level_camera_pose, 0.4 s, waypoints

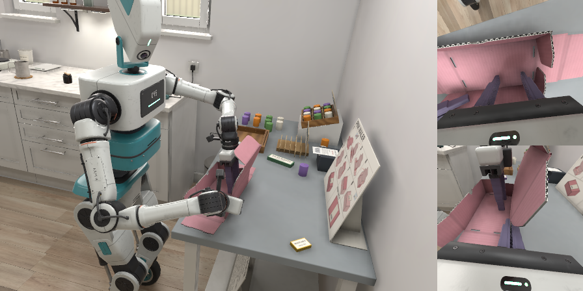R 97 652 952, 32 50 81, 93 1 -37, 2. L 109 677 1085, 17 98 -6, 35 0 94, 59. Base. Camera 1554, 3 42 91, 100 -7 0
R524663488532550581593501463002 L527669521517598494535500594059 B500500500

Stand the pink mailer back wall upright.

R524664488531550581593502463000 L523657528517598490549500587060
